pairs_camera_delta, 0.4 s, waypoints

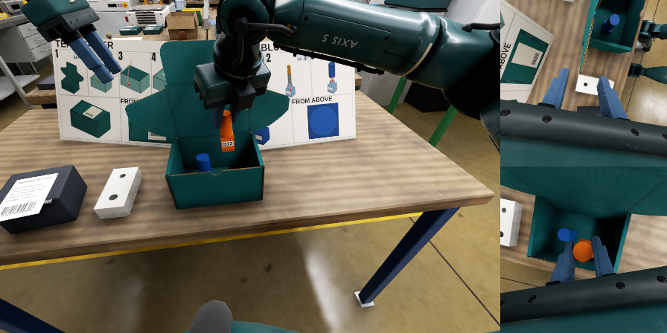R -50 -94 442, -23 43 87, 85 -35 40, 24. L -269 -183 430, 35 68 64, 13 64 -75, 42. Base. Camera 407, 0 -76 -65

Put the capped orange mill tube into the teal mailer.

R: position x=-1 y=+31 z=+41 grip=-23 | L: position x=+0 y=+0 z=+0 rotation rx=+0.1 ry=-0.2 rz=+0.0 | base forward=+0 left=+0 turn_left=+0.0
